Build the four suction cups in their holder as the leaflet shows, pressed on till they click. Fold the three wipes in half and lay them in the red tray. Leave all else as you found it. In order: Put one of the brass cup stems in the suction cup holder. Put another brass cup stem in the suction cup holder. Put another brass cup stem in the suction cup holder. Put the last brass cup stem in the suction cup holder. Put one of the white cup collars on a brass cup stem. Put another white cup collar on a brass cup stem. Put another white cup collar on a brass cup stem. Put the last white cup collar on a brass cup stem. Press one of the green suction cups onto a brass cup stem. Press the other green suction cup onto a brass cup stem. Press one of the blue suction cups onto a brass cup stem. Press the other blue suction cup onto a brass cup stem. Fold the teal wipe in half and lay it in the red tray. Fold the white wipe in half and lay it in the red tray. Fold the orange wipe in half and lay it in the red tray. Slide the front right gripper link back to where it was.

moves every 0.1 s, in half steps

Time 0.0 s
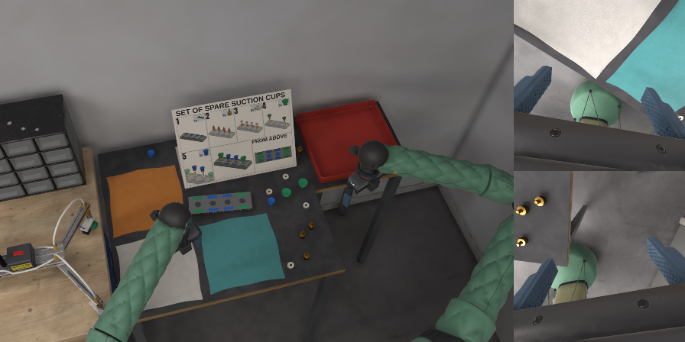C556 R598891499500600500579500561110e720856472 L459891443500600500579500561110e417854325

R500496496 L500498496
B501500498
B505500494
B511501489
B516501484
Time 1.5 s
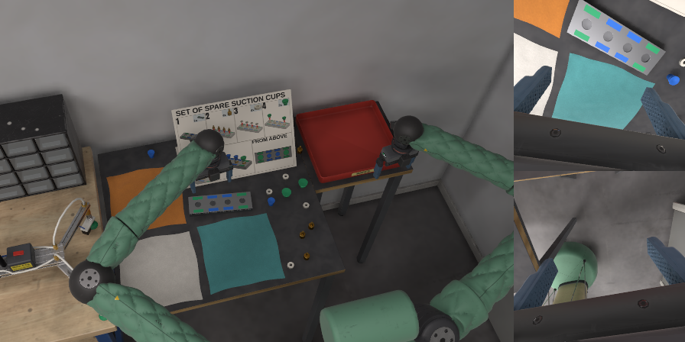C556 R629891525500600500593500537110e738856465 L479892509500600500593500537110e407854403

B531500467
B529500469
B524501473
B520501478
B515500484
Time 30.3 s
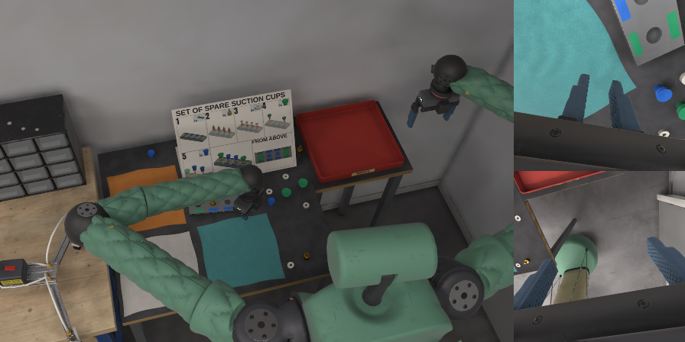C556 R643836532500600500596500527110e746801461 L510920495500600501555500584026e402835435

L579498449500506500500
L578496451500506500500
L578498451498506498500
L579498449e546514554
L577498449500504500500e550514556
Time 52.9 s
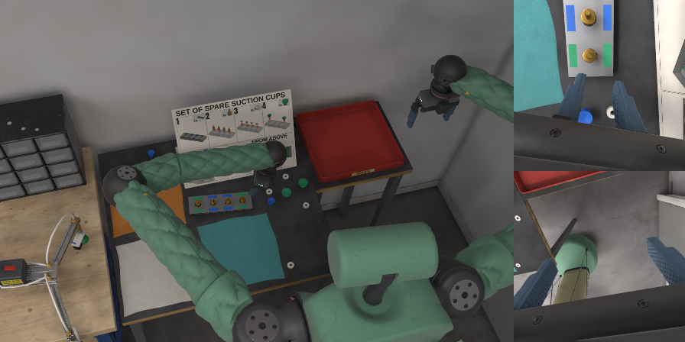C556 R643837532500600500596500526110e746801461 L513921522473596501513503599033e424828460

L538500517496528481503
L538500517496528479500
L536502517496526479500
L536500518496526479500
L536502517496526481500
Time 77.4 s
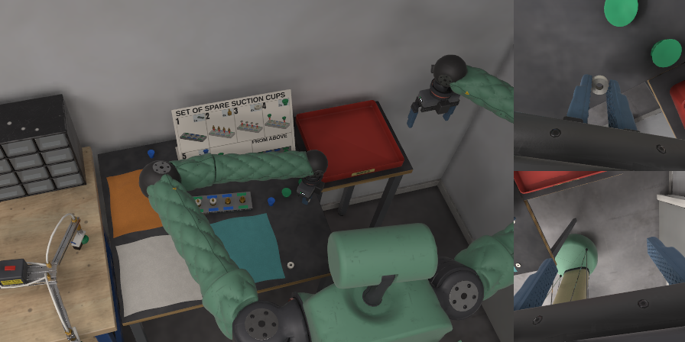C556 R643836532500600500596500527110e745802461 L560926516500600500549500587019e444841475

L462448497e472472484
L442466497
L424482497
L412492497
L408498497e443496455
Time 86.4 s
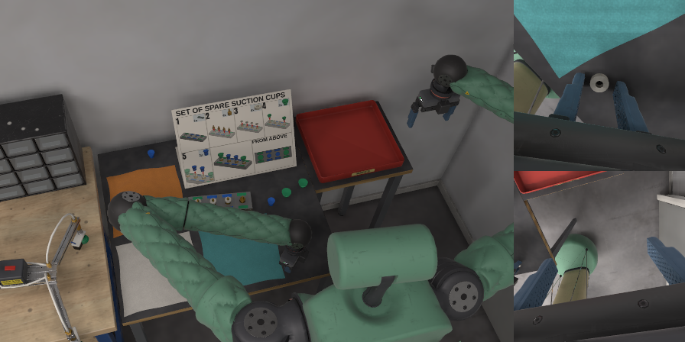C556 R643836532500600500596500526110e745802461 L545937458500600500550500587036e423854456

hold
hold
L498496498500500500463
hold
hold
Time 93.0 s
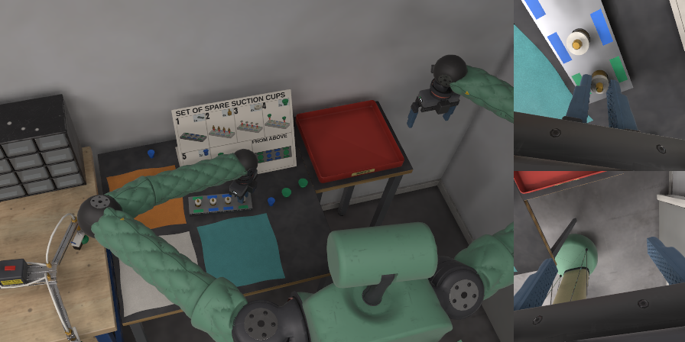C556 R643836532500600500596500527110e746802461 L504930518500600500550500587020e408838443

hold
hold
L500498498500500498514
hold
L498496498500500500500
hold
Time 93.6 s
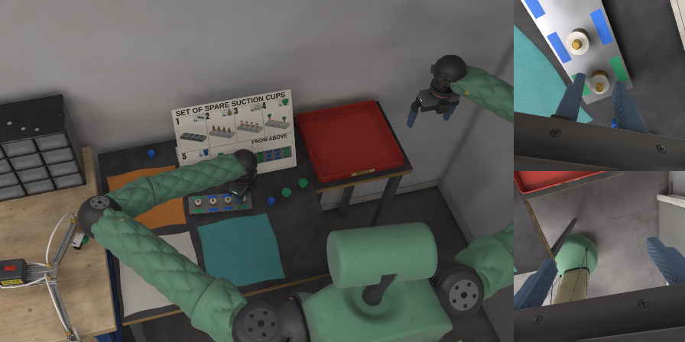C556 R643836532500600500596500527110e746802461 L504930518500600500550500587034e408839442

L498486498
L500476496
L504466498
L512464499500500500505
L535472506
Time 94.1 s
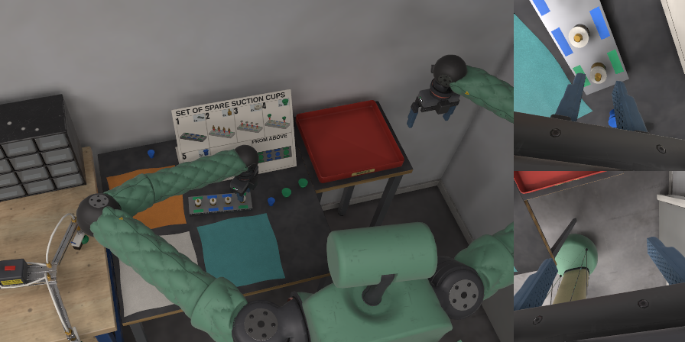C556 R643836532500600500596500527110e746802461 L505924518500600500550500587034e408836443

L557484513500500500508e542496551
L576492517
L584496518500500500504
L588498519
L584496518e567510563
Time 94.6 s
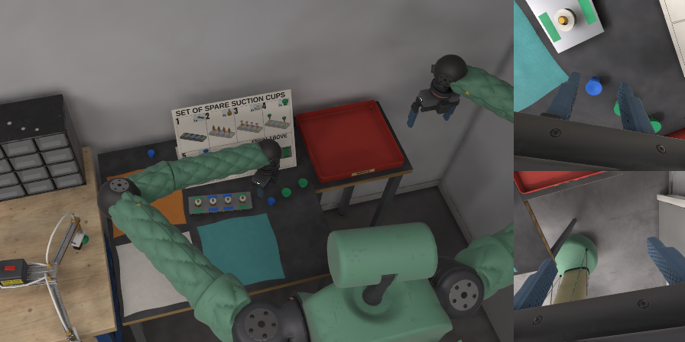C556 R643837533500600500596500526110e746802461 L525922523500600500550500587046e421837457

L579496516e567508559
L571498515500498498503e564512552
L551508508e550516538
L535516506
L518522502
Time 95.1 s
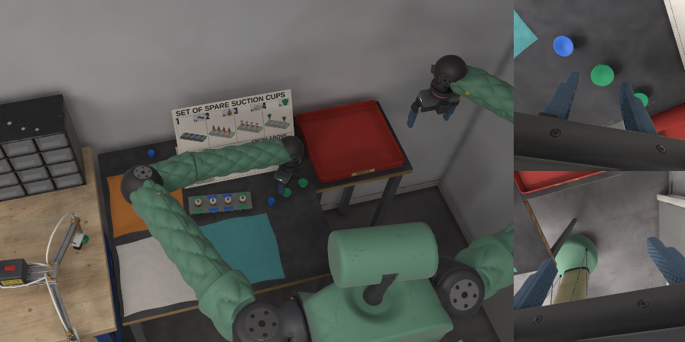C556 R643836533500600500596500527110e746802461 L542924527501600500549500587049e433838468

L506526499
L500524498
L500516498
L500508498
hold
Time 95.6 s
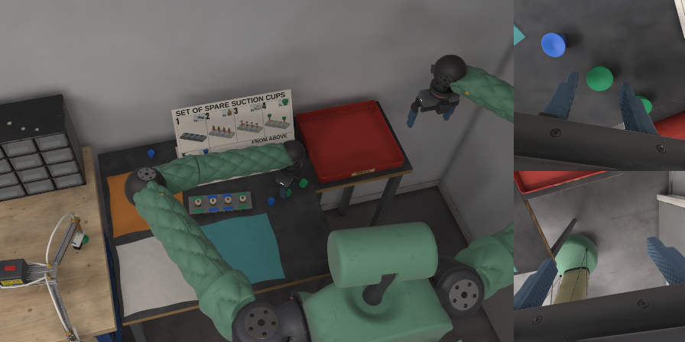C556 R643836532500600500596500527110e746802461 L543929527501600500549500587049e435842468

hold
hold
L498500498
L498506498
L498514498500502502500
L498518498
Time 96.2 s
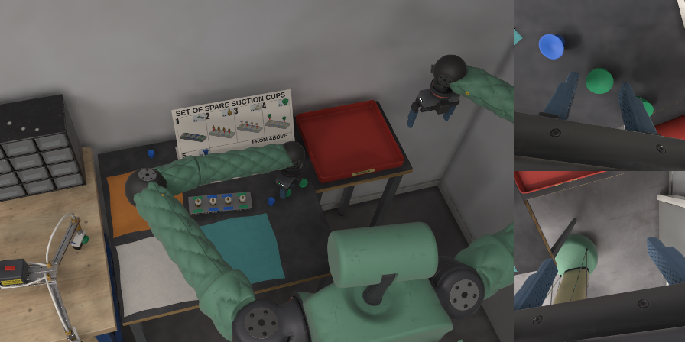C556 R643836532500600500596500526110e746802461 L543931527500600500550500587049e435843469

L498518498
L498514498502500500500
L498510498
L498506498
L498502498
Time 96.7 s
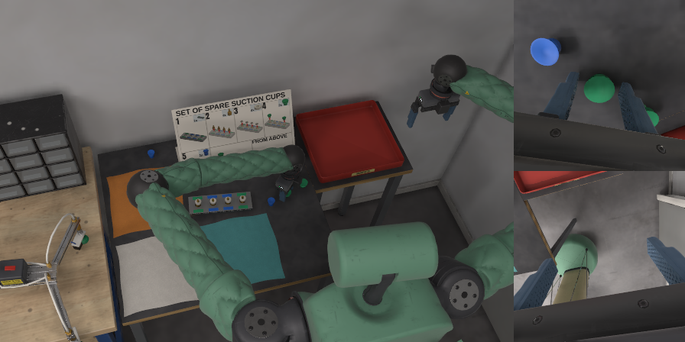C556 R643836532500600500596500527110e746802461 L543936527500600500550500587049e436846469

hold
L498498496500500500460
L498498496500500500460
L498498498500500500460
L498498498500500500490
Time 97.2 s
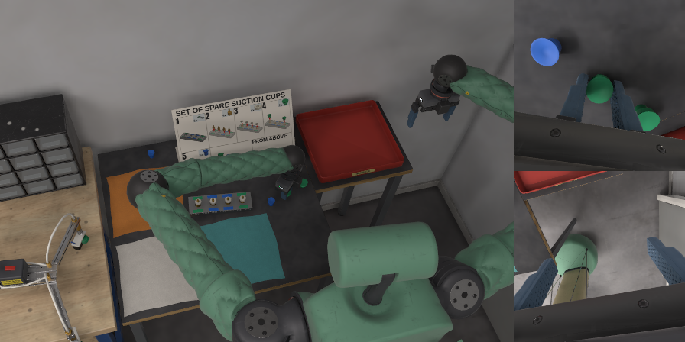C556 R643836532500600500596500527110e746802461 L543936527500600500550500587028e436846469

L498498498500500500490
L498498498500500500490
L498498498500500500490
L498498498500500500490
L498498498502500500490
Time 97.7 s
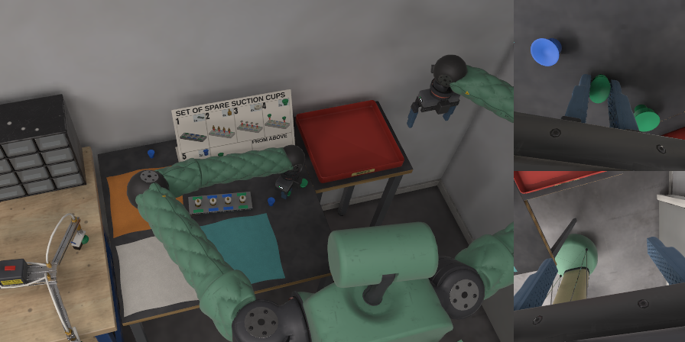C556 R643836532500600500596500526110e746802461 L543936527500600500550501587022e436846469

L498498498502500500490
L498498498500500500490
hold
hold
hold
hold
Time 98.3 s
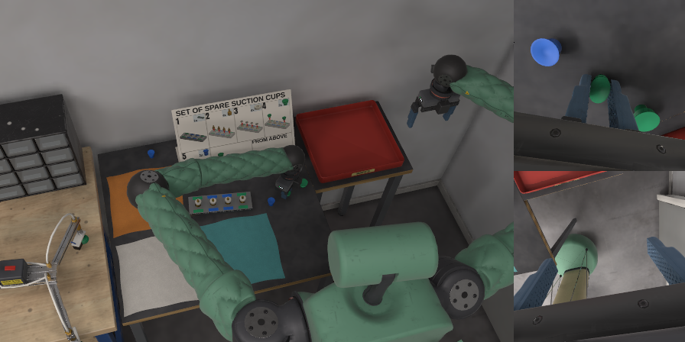C556 R643836532500600500596500527110e746802461 L543936527500600500550500587021e436846469

L498486498e509494507
L498472498e507486507
L500454498e502478504
L498444498
L490434497
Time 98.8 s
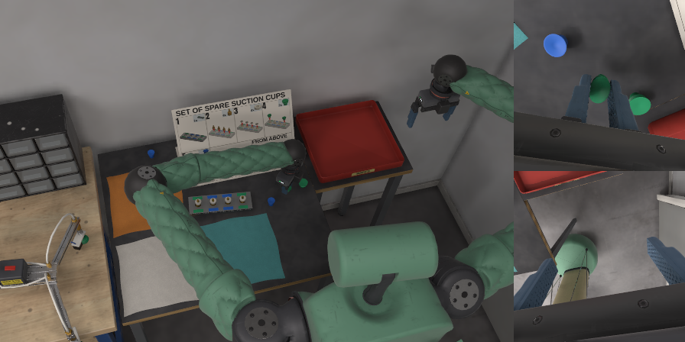C556 R643836532500600500596500527110e746801461 L543926527500600500550500587021e435840469

L479434493
L459448491
L441468487e463484471
L425482485e454488462
L416492482e447494453
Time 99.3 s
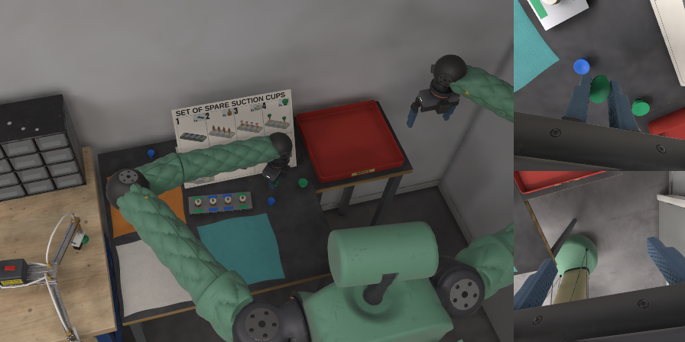C556 R643836532500600500596500527110e746801461 L528916525500600500550500587021e425834461

L412498481e446500449
L411498483e450498450
L410500481e452504448
L411496483e456502448
L411498483e456500446
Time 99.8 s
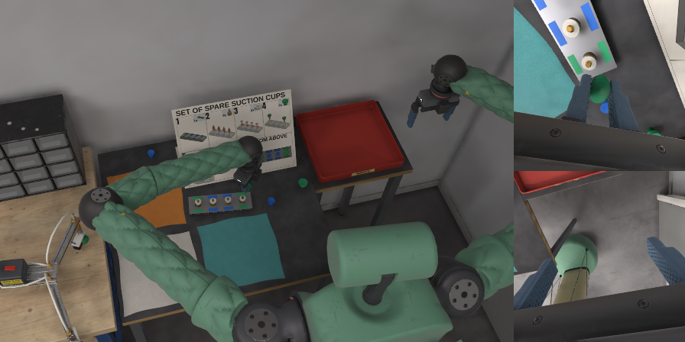C556 R643836532500600500596500527110e746801461 L505916520500600500550500587021e410833445

L412498481e456498444
Re493498509 L414500479e462500447
L413496483e462498445
L413496483e468498448
Re493494511 L418500482500498500500e470504450
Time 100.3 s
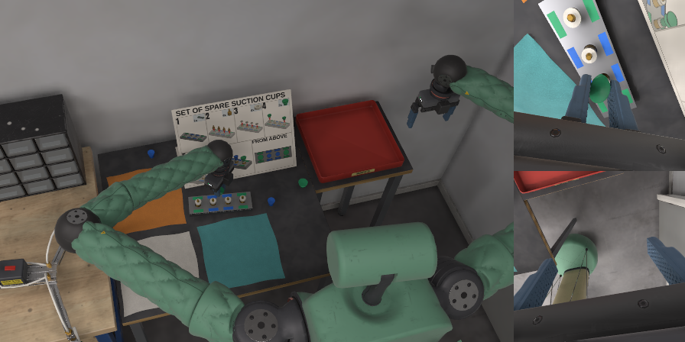C556 R643836532500600500596500527110e746801461 L482917516500600500550500587021e398832428

L423496485e475500455
L435500486e482506466
L447494491e487500474
L457500491e490502481
L469498492
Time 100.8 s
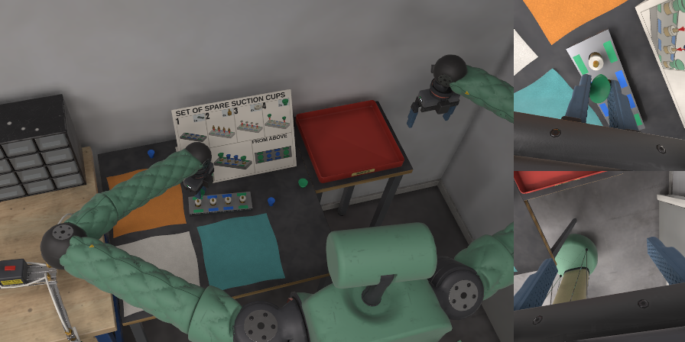C556 R643836532500600500596500527110e746802461 L467917514500600500549500587021e392831416

L479500493
L491500495
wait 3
L498498498
L498500498
L498502498
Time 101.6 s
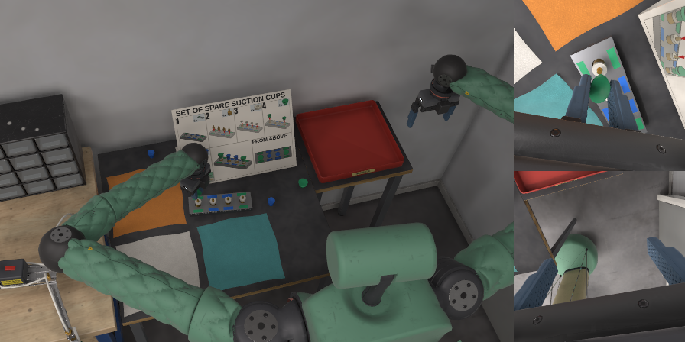C556 R643836532500600500596500527110e746802461 L465917513500600500549500587021e391831415

L498506498
L498508498500502500500
L500510498
L500508498
L498508498
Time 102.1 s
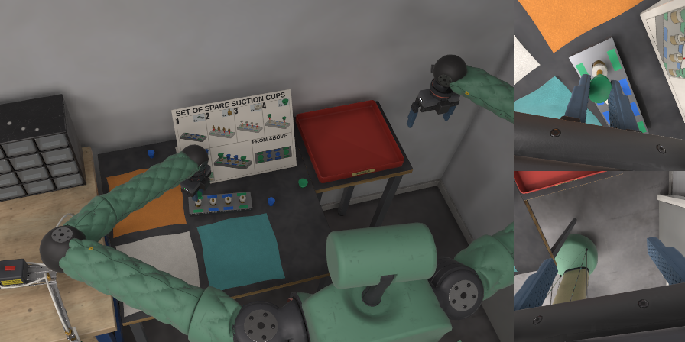C556 R643836532500600500596500527110e746802461 L465920513500600500550500587023e391832415

L498508498500500498490
L498508498500500498490
L498508498500500500490
L498508498500500500490
L500508498500500500490
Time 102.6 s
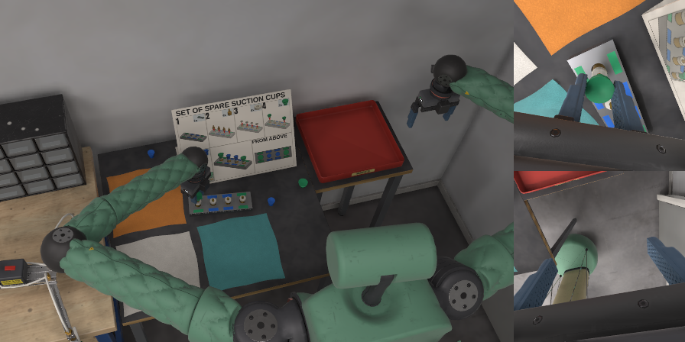C556 R643836532500600500596500527110e746802461 L465923513500600500550500587031e392834415

L500504498502500500490
L500502496502500500490
L498502496
L498504498
L498506498
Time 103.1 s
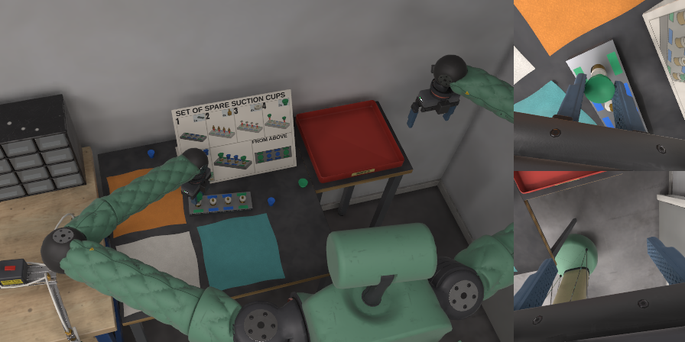C556 R643836532500600500596500527110e746802461 L465924513500600501550499587032e392834415

L498508498
L498506498
L498504498
hold
L500502498
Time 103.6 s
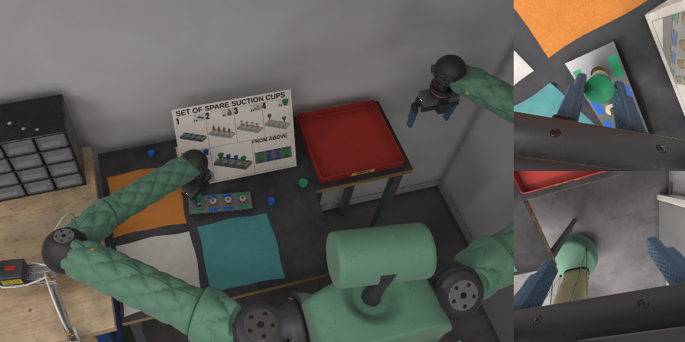C556 R643836532500600500596500527110e746802461 L465926513500600500550500587032e392835415

L500504498
L498506498
L498508498
hold
L498498498
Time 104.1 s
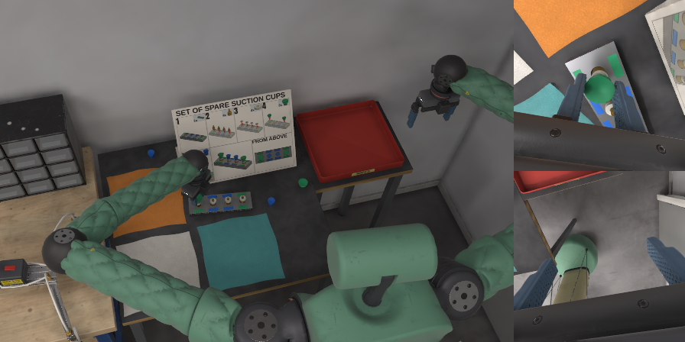C556 R643836532500600500596500527110e746802461 L465926513500600500550500587032e392835416

hold
hold
hold
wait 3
L500502498
L500508498
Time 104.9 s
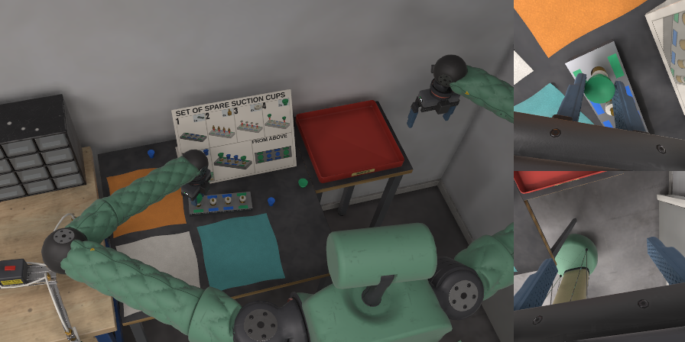C556 R643836532500600500596500527110e746802461 L465926513500600500550500587032e392835415

L498514498
L498516498
L498518498
L498518500
L498520500
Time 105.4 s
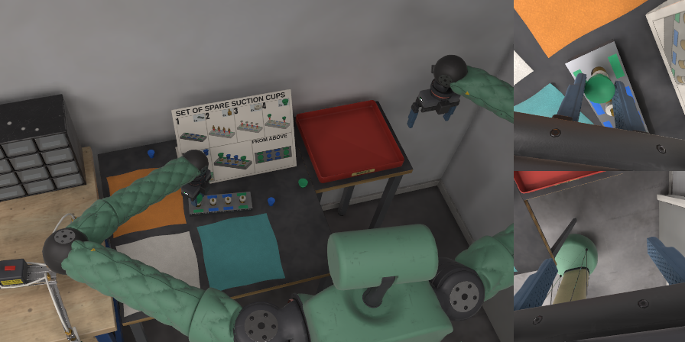C556 R643836532500600500596500527110e745801461 L465926513500600500550500587032e392836416

L498522498
hold
hold
hold
L498520498
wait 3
L498508498
L498514498
hold
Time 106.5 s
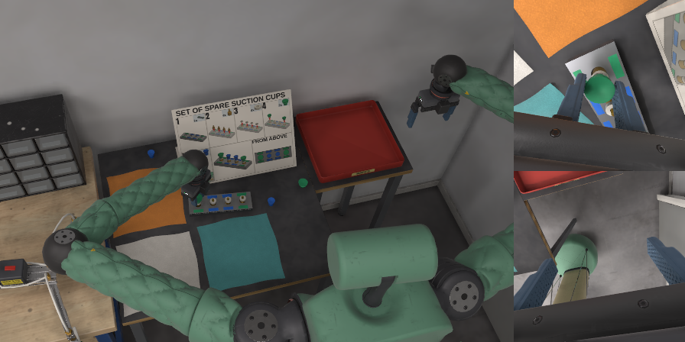C556 R643836533500600500596500527110e745801461 L465926513500600500550500587032e392836416

hold
hold
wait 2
L500512498
L500508498
L498506498
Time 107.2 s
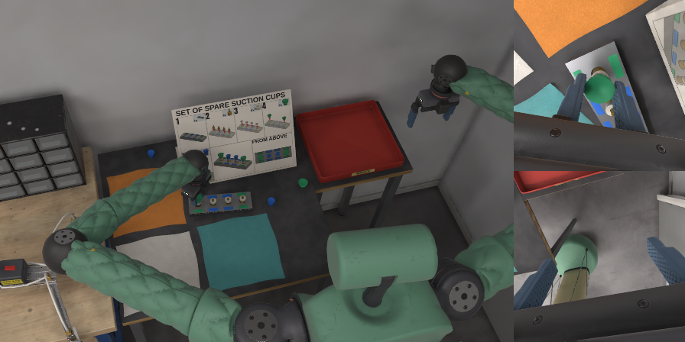C556 R643836532500600500596500527110e745801461 L465926513500600500550500587032e392836416

L498502498
L498500498
L500498498
L500494498
L500492498
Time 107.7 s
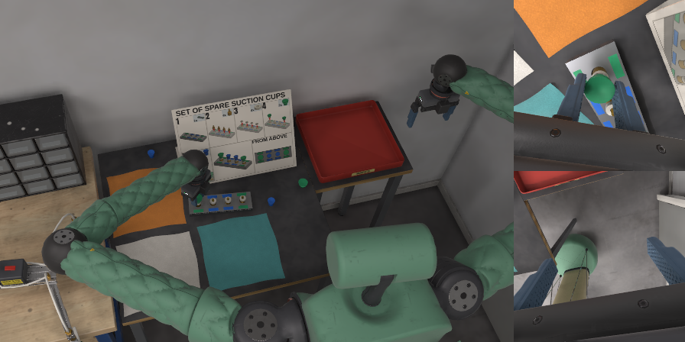C556 R643836533500600500596500527110e746802461 L465926513500600500550500587032e392836415

hold
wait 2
L500498500
L500500500
L500502500
hold
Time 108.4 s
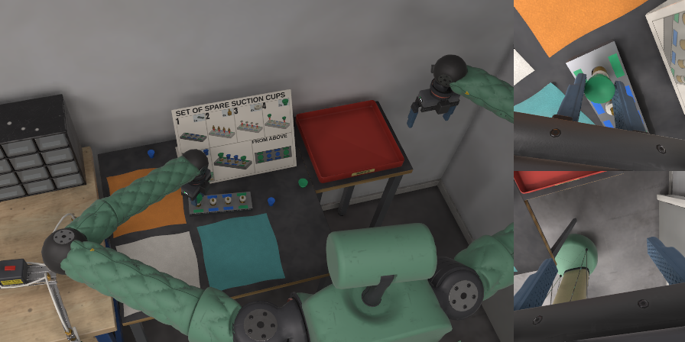C556 R643836532500600500596500527110e746802461 L465925513500600500550500587032e392836415

L500502500
L500502500500500498516
hold
hold
L498498496502500500500
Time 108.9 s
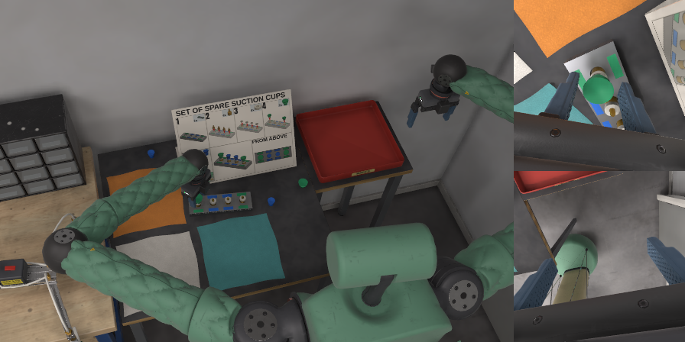C556 R643836533500600500596500526110e746802461 L465926513501600499550500587048e392836416

hold
hold
L498496498
L498486498
L500476498
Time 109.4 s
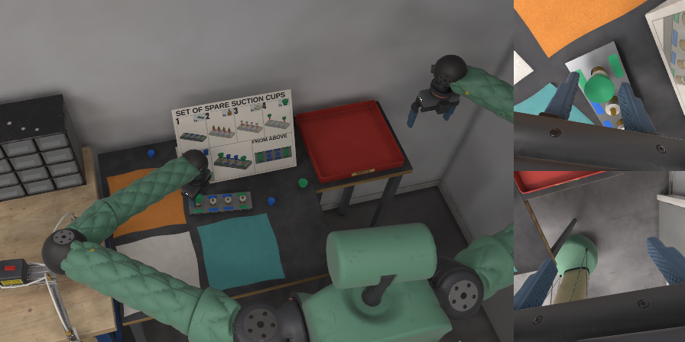C556 R643836532500600500596500527110e746802461 L465925513500600500550500587048e392836415

L504466498
L512462501
L535466508e516490534
Re493494511 L557480513e525492557
L576492519e536498571
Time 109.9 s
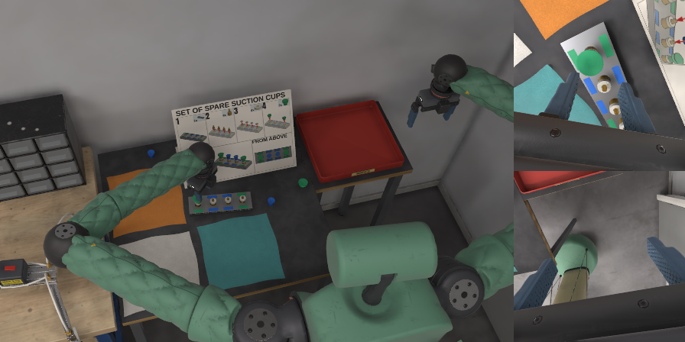C556 R643836532500600500596500526110e746801461 L472917515500600500550500587048e394832420

L588498523
L590494523
L592496521
L592498521e555510579
L590498521e557506577
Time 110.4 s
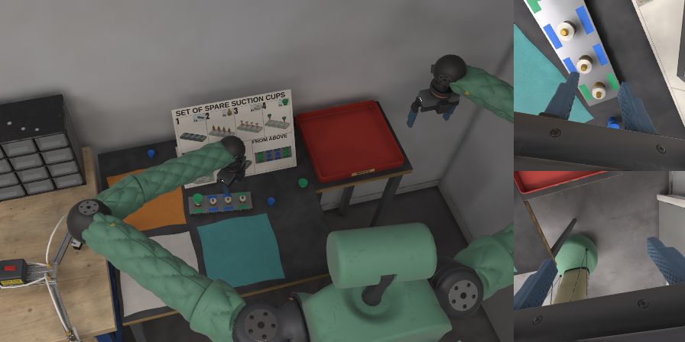C556 R643836533500600500596500527110e746802461 L497917522500600500550500587048e405834438

L590496521e558506573
L592498521e565512576
L592496523e566510572
L590498523e570512571
L592496521e570512567
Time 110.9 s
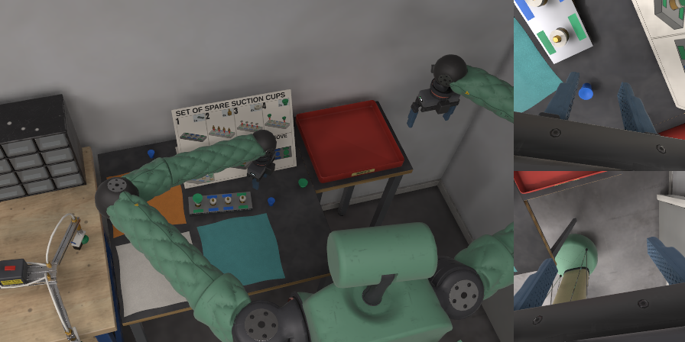C556 R643836533500600500596500526110e746802461 L521917528500600500550500587048e420835456

L592498521e575516566
L590496521e575514562
L588496521e579514560
L592498521e582512558
L590498521e582512554
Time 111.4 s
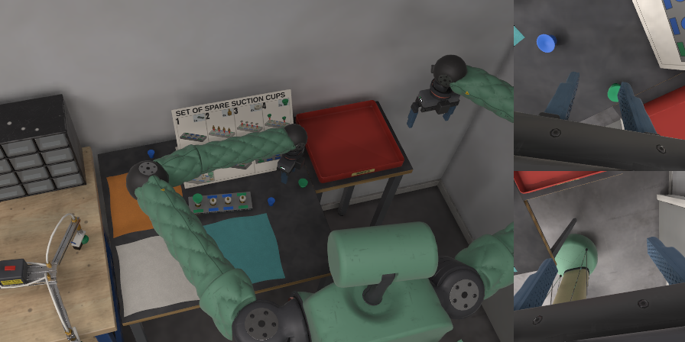C556 R643836532500600500596500526110e746801461 L546917535500600500550500587048e439837472

L572508517e571520543
L555522513e560524534
L528538505
L508548499
L498550498
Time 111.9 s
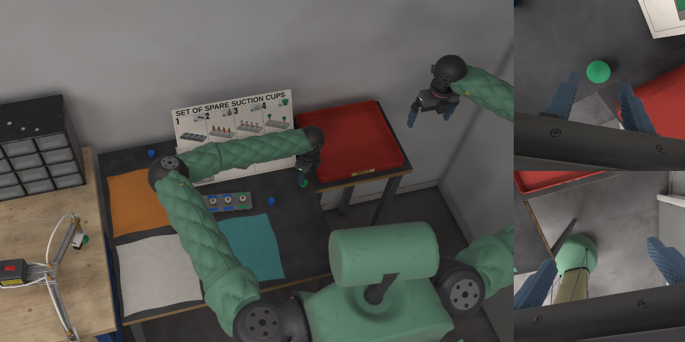C556 R643836533500600500596500527110e745801461 L558924538500600500550500587048e450842478

L498544498
L500532498
L498522498
L498514498500498500500
L498508498
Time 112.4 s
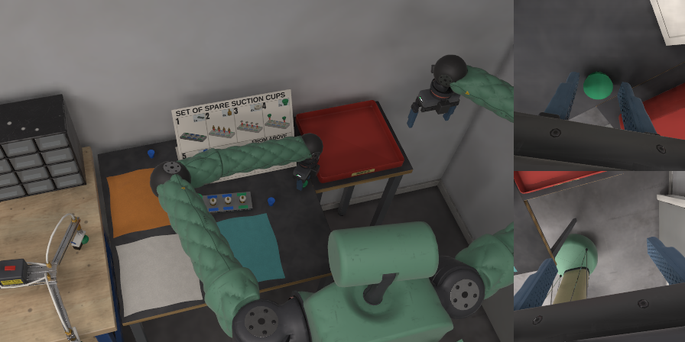C556 R643836532500600500596500526110e746801461 L558934538500600500550500587048e451847478

L498504498e511504505
L498502498
hold
hold
L498498496502500500460
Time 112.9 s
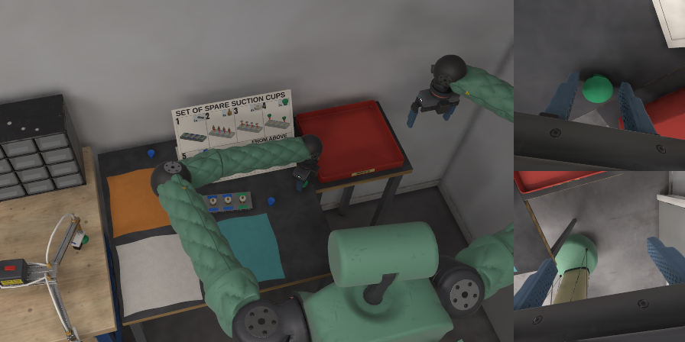C556 R643836532500600500596500527110e746801461 L558935538500600500549500587048e451847478

L498498496500500500460
L498498498500500500460
L500496498500500500464
hold
hold
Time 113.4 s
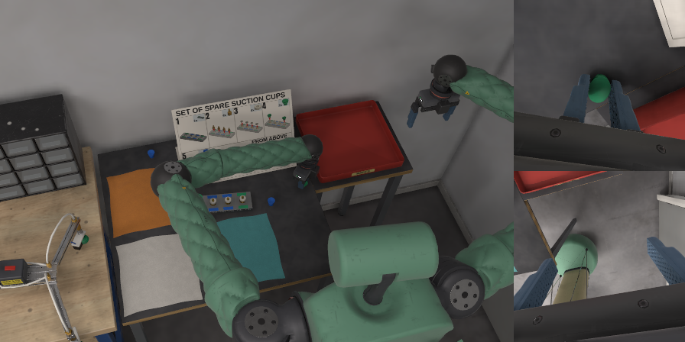C556 R643836532500600500596500527110e746801461 L558935538500600500549500587023e451847478

L498498498
hold
hold
hold
L498486498
L498472498
